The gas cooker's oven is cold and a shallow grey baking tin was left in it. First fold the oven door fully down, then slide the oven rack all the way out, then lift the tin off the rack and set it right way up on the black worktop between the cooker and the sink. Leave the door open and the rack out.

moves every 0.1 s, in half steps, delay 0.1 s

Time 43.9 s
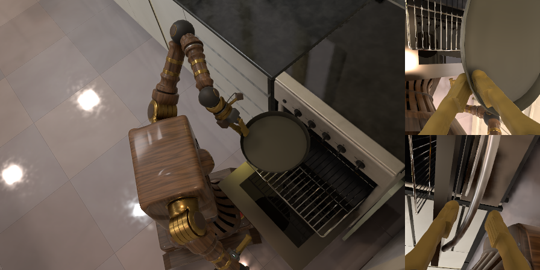C561 R480924324565507575494600495038e467849276 L489784396549583473573444459002e435732479

L488460512
hold
hold
L498496499
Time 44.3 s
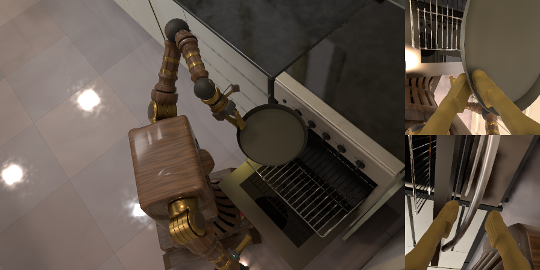C561 R480924324565507575494600495038e467849276 L488777398549583473573444460002e430732482

hold
L497494501
L493482510499500497500
L489464522
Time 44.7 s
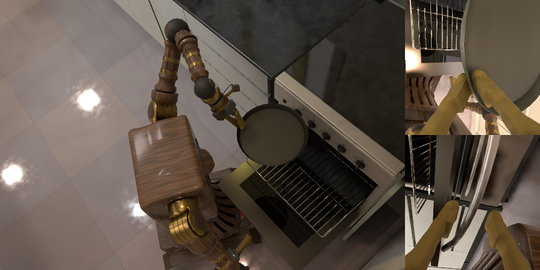C561 R480924324565507575494600495038e467849276 L488777398549583473573444460002e430732482

L486446547498496495500
L486438571498490495500
L491450596497482496500
L498470615499474497500
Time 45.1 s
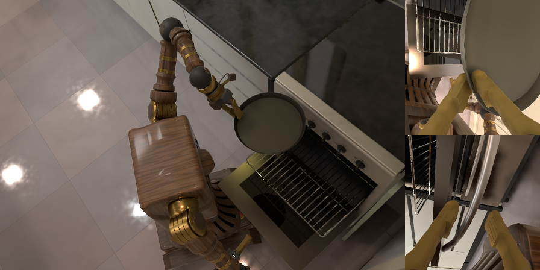C561 R480924324565507575494600495038e467849276 L486769407551582474573443462002e424734486

L509488627500464500500
L516496632501458498500
L522498629501454498500e482546531
L525500626501452498500
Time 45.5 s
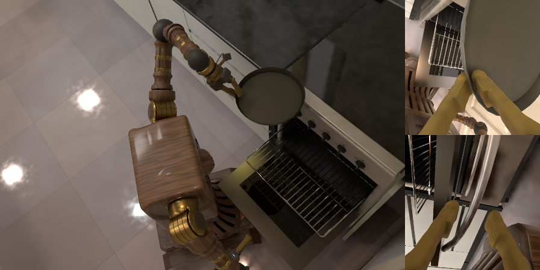C561 R480924324565507575494600495038e467849276 L488766432556582487580443481002e413744496

L526500620501452498500
L528500616501452498500
L526500615501452498500
L526500615501452498500
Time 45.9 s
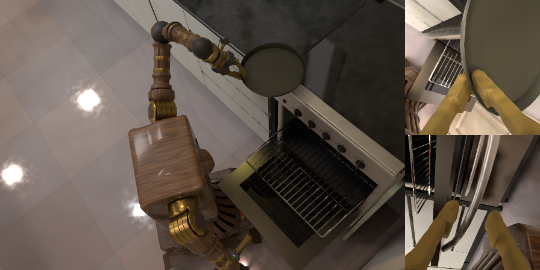C561 R480924324565507575494600495038e467849276 L493767450557582501582443502002e410749498

L527500618501452498500
L528500620502452496500
L530502626502452496500
L532506631502454496500
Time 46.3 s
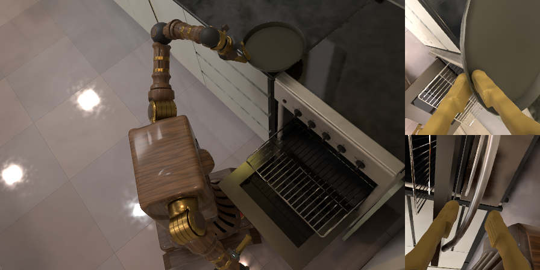C561 R480924324565507575494600495038e467849276 L498767470554582517578443526002e409752500

L533512634501456498500
L532522631501462498500
L530536617503468499500
L524546596504476497500
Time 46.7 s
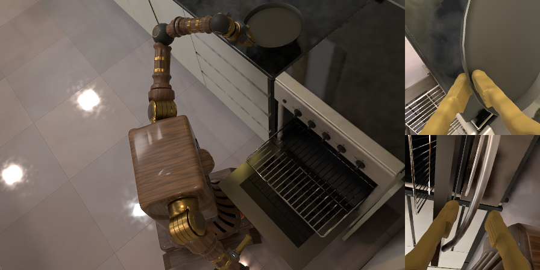C561 R480924324565507575494600495038e467849276 L504770493548583529570444545002e410754501

L516550563502484501500
L506548534497492505500
L499542511491498514500
L496534500484500519500
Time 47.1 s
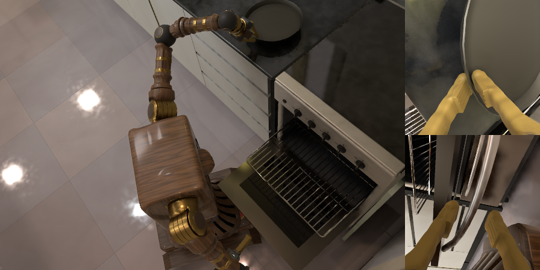C561 R480924324565507575494600495038e467849276 L507779504543584532567446551002e411757502

L495526496483500521500
L495520496486500520500
L495518497489500517500
L495514497492500512500
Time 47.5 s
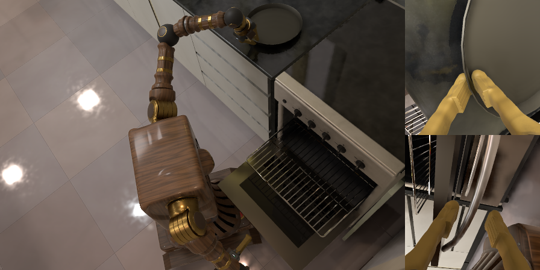C561 R480924324565507575494600495038e467849276 L507784504532592524573460556002e414756501

L496508498495500506500
L496502498
L496498498499500502500
L496498498
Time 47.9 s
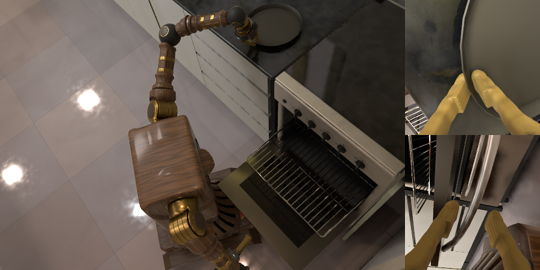C561 R480924324565507575494600495038e467849276 L507786504528594521574465557001e416755501

hold
hold
hold
hold
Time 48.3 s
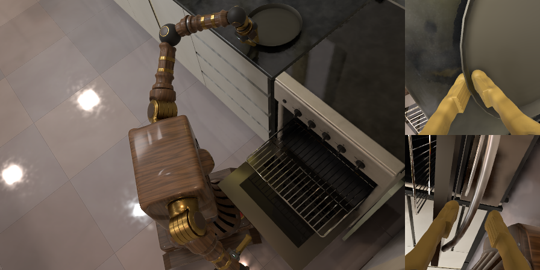C561 R480924324565507575494600495038e467849276 L507786504528594521575465557001e416755501

L496500498
hold
hold
hold
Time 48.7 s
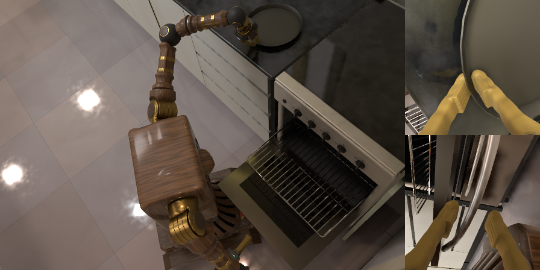C561 R480924324565507575494600495038e467849276 L507786504528594521574465557001e416755501

L495496497500500500518
L495492497
L490478493
L483466489
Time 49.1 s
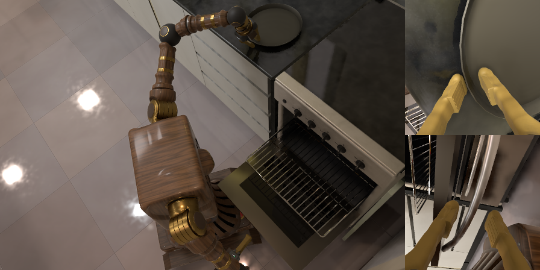C561 R480924324565507575494600495038e467849276 L507785504528594521574465557024e416755501

L474444481
L462430473e514480489
L448434461
L436448453
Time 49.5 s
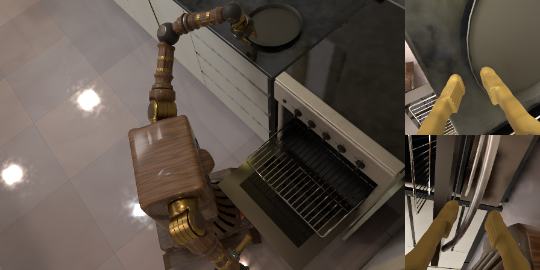C561 R480924324565507575494600495038e467849276 L502776500528594521574465557024e415753500

L439466457500500500500
L450478465
L470488479
hold
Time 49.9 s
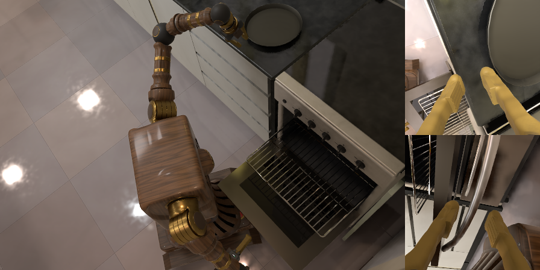C561 R480924324565507575494600495038e467849276 L493770493528593522574464557024e410753500

hold
L496500500
hold
hold
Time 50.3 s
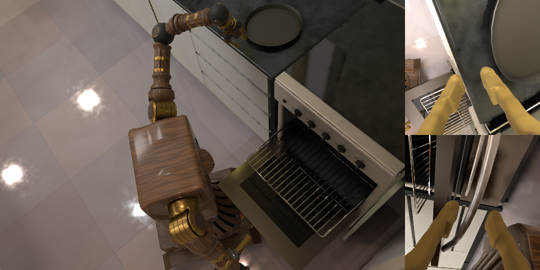C561 R480924324565507575494600495038e467849276 L492770493528594521574465557024e410753500

hold
hold
hold
hold
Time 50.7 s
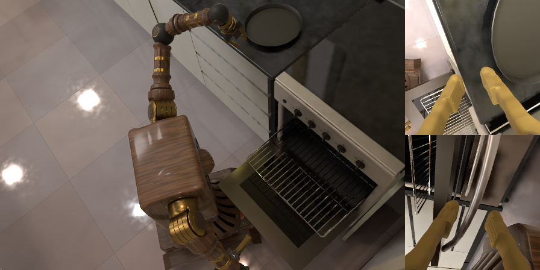C561 R480924324565507575494600495038e467849276 L492770493528594521574465557024e410753500

hold
hold
hold
hold
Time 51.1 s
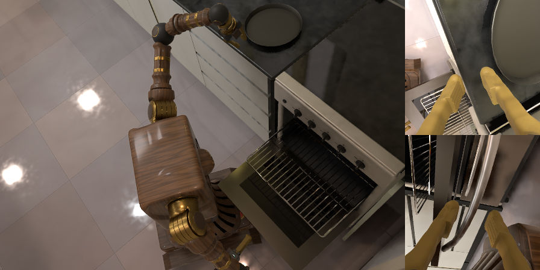C561 R480924324565507575494600495038e467849276 L492770493528594521574465557024e410753500

hold
hold
hold
hold
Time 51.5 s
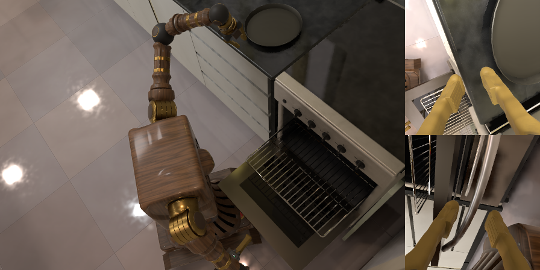C561 R480924324565507575494600495038e467849276 L492770493528594521574465557024e410753500

done
